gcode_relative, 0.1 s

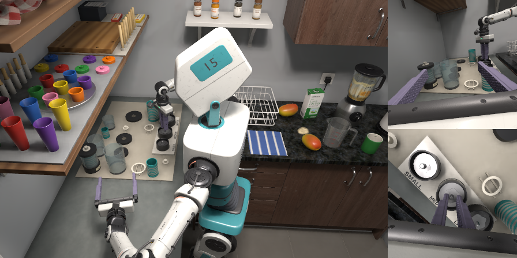R 415 -333 83, 0 0 -100, 82 -57 0, 20. L 422 172 188, 47 -88 0, -88 -47 0, 128. Base. Camera -104 815 1105, 22 -74 -64, -96 -29 1

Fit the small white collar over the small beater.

T1 G91 G1 X15.5 Y-4.6 Z4.3 A0.0 B-0.1 C0.0 S13.1
